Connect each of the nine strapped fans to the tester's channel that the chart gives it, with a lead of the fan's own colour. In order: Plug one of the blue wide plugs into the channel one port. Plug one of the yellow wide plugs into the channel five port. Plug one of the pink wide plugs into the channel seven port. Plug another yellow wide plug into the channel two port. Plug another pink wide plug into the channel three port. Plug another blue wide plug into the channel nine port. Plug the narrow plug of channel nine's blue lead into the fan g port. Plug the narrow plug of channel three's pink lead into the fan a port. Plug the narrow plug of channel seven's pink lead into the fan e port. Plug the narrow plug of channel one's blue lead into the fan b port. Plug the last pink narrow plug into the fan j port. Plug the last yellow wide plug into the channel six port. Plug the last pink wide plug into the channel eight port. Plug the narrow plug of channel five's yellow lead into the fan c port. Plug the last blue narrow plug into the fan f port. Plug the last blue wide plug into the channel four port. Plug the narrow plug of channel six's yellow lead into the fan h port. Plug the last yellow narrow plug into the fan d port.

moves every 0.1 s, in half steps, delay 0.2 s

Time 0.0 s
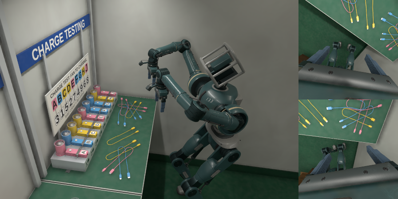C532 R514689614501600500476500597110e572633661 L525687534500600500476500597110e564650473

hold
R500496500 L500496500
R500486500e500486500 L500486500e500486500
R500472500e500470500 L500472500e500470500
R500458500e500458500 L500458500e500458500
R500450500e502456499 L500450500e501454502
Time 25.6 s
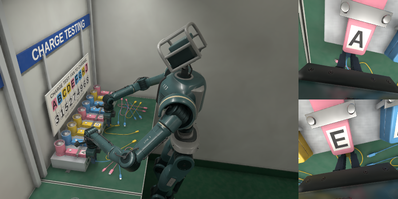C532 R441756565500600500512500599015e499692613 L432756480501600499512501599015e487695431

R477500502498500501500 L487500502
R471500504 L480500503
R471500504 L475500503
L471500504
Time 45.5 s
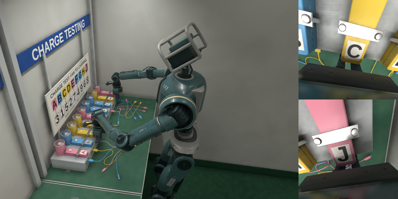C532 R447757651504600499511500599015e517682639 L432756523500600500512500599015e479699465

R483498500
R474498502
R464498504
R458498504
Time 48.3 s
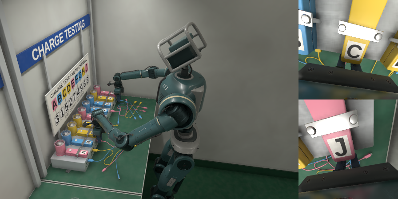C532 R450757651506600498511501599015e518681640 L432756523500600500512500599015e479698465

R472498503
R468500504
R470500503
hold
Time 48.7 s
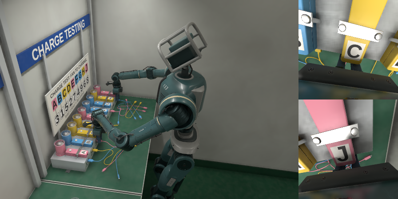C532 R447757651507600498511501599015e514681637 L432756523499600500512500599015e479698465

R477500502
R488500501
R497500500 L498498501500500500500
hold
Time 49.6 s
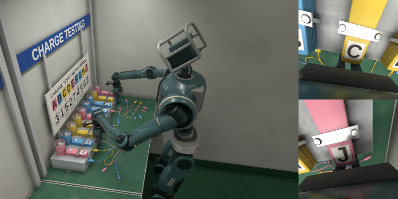C532 R447757651506600498510501599015e515681638 L432756523499600500512500599015e479699465

R467500502 L498500501
R460500502
hold
R467500502
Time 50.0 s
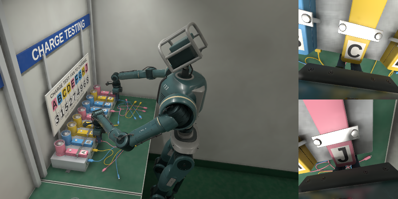C532 R447757651507600498511501599015e513682636 L432756523498600500512500599015e479699465

R481500501
R493500500
R493500498
R493500498
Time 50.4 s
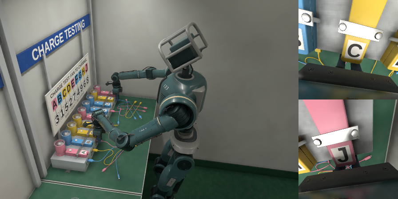C532 R447757651507600498510501599015e514681638 L432756523499600500512500599015e479699465

hold
hold
R483500497
R476500501
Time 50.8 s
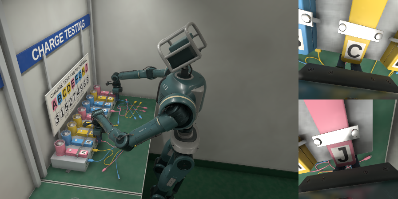C532 R447757651507600498510501599015e515681638 L432756523499600500512500599015e479699465

R467500502
R460500502
hold
R468500504
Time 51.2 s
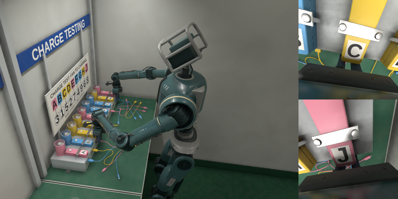C532 R447757651507600498511501599015e513682636 L432756523498600500512500599015e479699465

R481500501
R494500499
R496500498
hold
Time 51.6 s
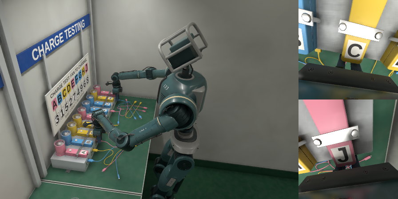C532 R447757651507600498510501599015e514682638 L432756523499600500512500599015e479699465

hold
R483500497
R476500501
R467500502
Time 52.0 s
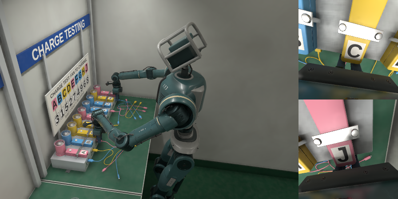C532 R447757651507600498511501599015e514682638 L432756523499600500512500599015e479699465

R460500502
hold
R468500504
R481500501
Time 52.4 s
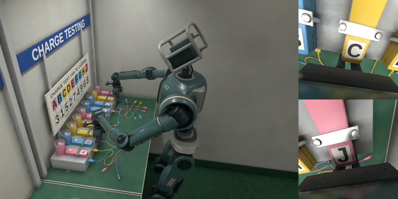C532 R447757651507600498511501599015e513682636 L432756523498600500512500599015e479699465

R494500499
R496500498
hold
hold
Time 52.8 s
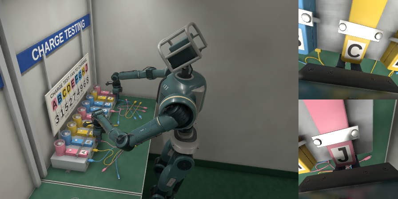C532 R447757651507600498510501599015e515682638 L432756523499600500512500599015e479699465

R506500495
R519500496e528492521
R521498495
R516498495
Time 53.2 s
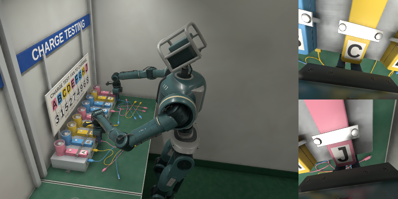C532 R448757651505600499511501599015e517681640 L432756523500600500512500599015e479699465

hold
hold
hold
hold
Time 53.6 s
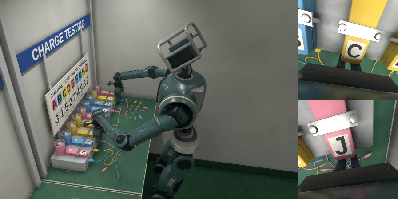C532 R450757650505600498511501599015e519681641 L432756523499600500512500599015e479699465

R498504501
R497506502
R491504502
R487500502
R480496503
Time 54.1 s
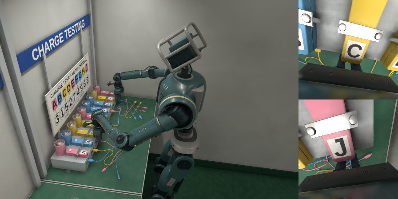C532 R450757651505600498511502599015e518681640 L432756523499600500512500599015e479699465

R474496505
R470498503500500503500
R470498503
hold
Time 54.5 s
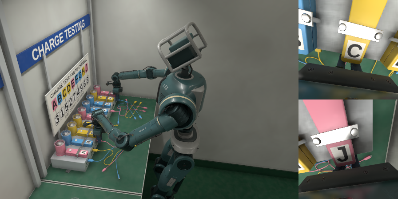C532 R447757651507600498511502599015e514681637 L432756523499600500512500599015e479699465

R477498502
R487498502
R496498501
R496498501
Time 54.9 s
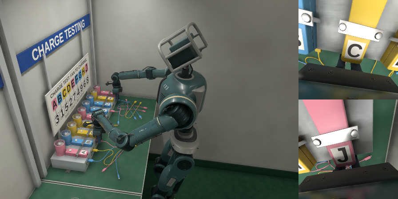C532 R447757651507600497510502599015e514681637 L432756523499600500512500599015e480699465

R494498499
hold
hold
R486498501
R474498502
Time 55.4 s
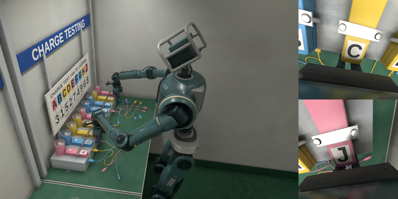C532 R447757651506600498510502599015e515681638 L432756523499600500512500599015e479699465

R465498503
R459498505
hold
R466498505
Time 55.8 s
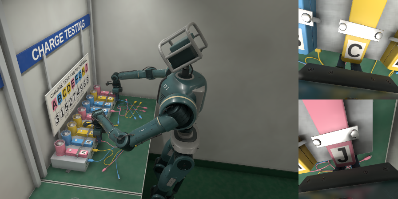C532 R447757651507600497511502599015e513682636 L432756523498600500512500599015e479699465

R495506504499500498500 L495504504 B500500500
R494506502
hold
L496504501501500502500
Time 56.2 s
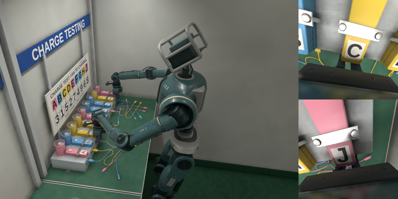C532 R447757651507600497511502599015e514681637 L432756523499600500512500599015e479698465

hold
R488506504
R478506504
R468506507
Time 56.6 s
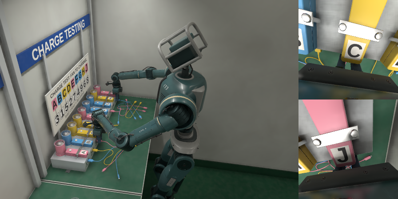C532 R447757651507600497511502599015e513682637 L432756523498600500512500599015e480699465

R459506508
R456506508
R495510504 L495506504499500498500 B500500500
hold
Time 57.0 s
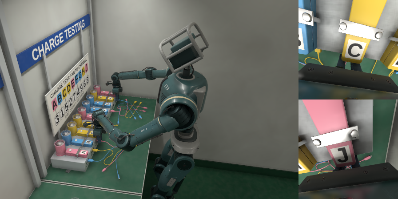C532 R447757651507600497511502599015e511682635 L432756523497600501512499599015e480699465

hold
hold
hold
R481510504
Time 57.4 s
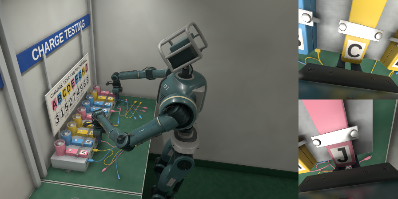C532 R447757651507600497511502599015e513682636 L432756523498600500512500599015e480699465

R470510507
R460510510
R454510509
R494510505499500498500 L494506505499500498500 B500500500
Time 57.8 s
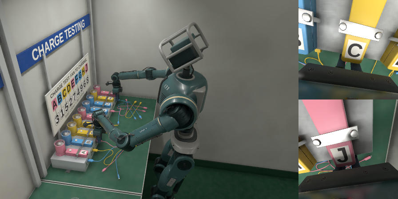C532 R447757651507600497511502599015e512682635 L432756523497600501512499599015e480699465

hold
hold
hold
hold
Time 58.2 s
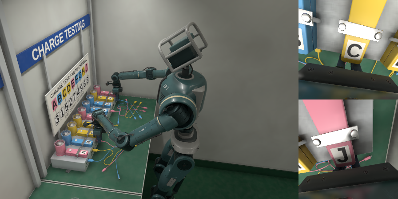C532 R447757651507600497510502599015e513682636 L432756523497600500512500599015e480699465

R507510502
R518510501
R523510501
hold
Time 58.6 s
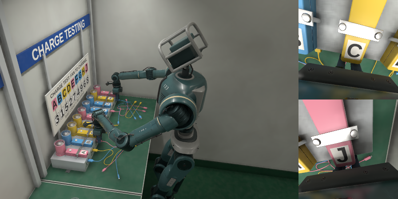C532 R447757651505600497510503599015e515682637 L432756523498600500512500599015e480699465

hold
hold
hold
hold
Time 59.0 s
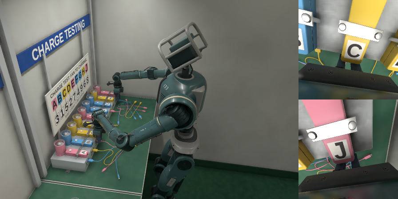C532 R450758651507600497511503599015e517682638 L432756523498600500512501599015e480699465

hold
R499498498502500503500
R502496496502500506500
R502498499501500504500
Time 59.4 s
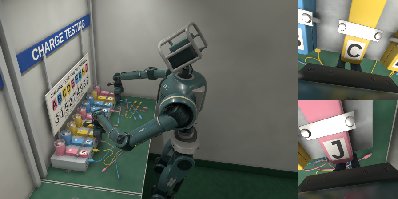C532 R450758651507600497511502599015e517682639 L432756523498600500512501599015e480699465

R496502501500500503500
R488502501
R484500502
R480498503
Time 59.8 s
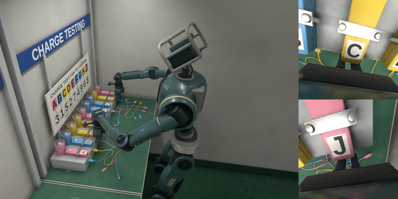C532 R450757651504600497511502599015e519682640 L432756523498600500512501599015e480699465

R472496503
R470496503
R468496504
hold
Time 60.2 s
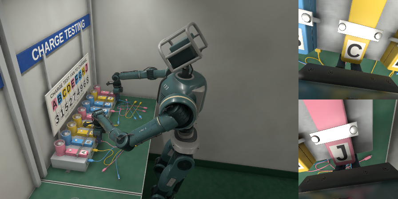C532 R447757651506600497511502599015e514682636 L432756523498600500512501599015e480699465

R478498504
R488498501
R497498500
R497498500
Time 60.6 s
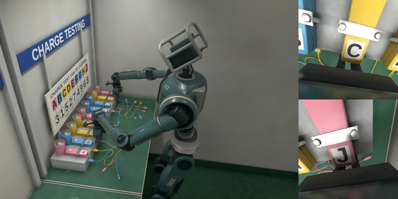C532 R447757651507600497511502599015e514682636 L432756523498600500512501599015e480699465

hold
hold
R496496498498500501510
R497496500498500501509
hold
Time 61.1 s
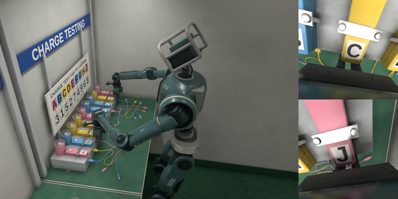C532 R447757651505600498511502599015e515682637 L432756523498600500512501599015e480699465

hold
R507498500500496500500
R518484497502490499500
R528474477500474500500
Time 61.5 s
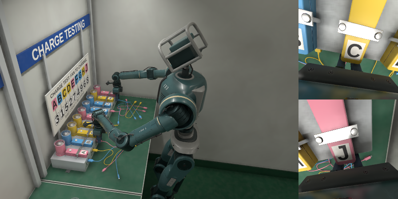C532 R447756651504600497510502599024e516682638 L432756523498600500512501599015e480699465

R534468445500448500500
R529476411501426502500e540484528
R516490387501412502500
R506500374498406501500
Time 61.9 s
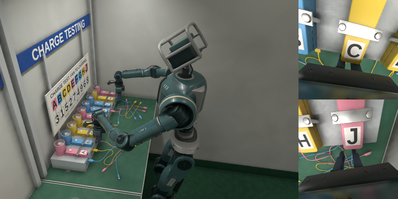C532 R453750643504600499483501599024e526679645 L432756523498600500512501599015e480699465

R501504370498406501500
R502504372498406501500
R501502370498404501500
R500502376498408501500
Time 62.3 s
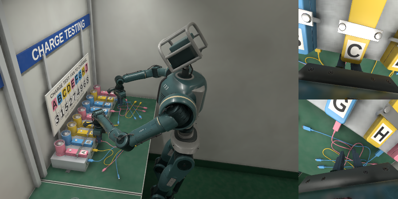C532 R456749616501600501425500566024e523681642 L432756523498600500512501599015e480699465

R499502381497412500500e455510466
R500506403497428500500
R500514436497452500500
R499516468500476500500
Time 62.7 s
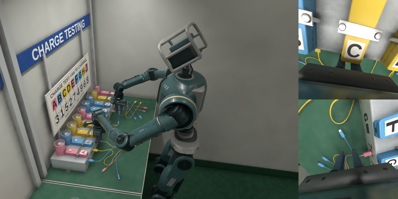C532 R456749590500600500400500505024e514684635 L432756523498600500512501599015e480699465

R498510491500492500500
hold
hold
R498502501
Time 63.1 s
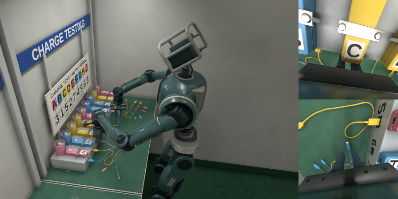C532 R456751584499600500401499489024e513685634 L432756523498600500512501599015e480699465

hold
hold
R497504502
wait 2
R497502500
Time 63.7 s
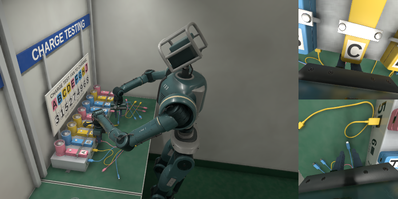C532 R456751584499600500401499489024e513685633 L432756523498600500512501599015e480699465

hold
R498504501
R498518501
R498534501499500498500
R498546501
R498548501
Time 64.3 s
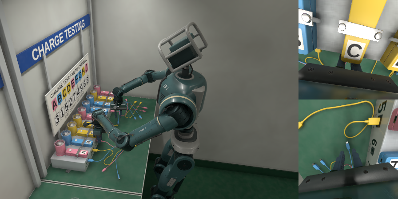C532 R456754584499600500401499489024e513687633 L432756523498600500512501599015e480699465

R498542501
R498532501502500499476
R498518501
hold
